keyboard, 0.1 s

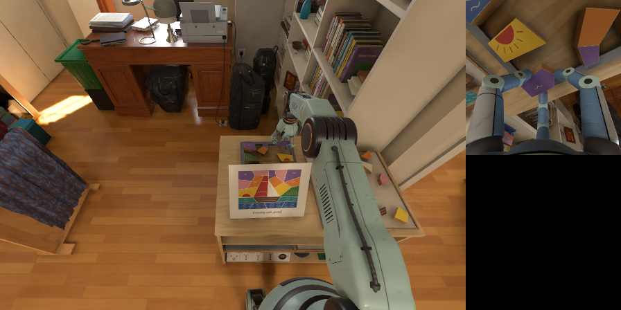R 248 744 637, 2 100 -2, -46 3 89, 41, tips 0 -30 146, 24 13 147, -25 14 146. Base. Camera 798, 0 80 60, 100 0 0

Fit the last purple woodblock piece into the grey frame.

> f3 x15
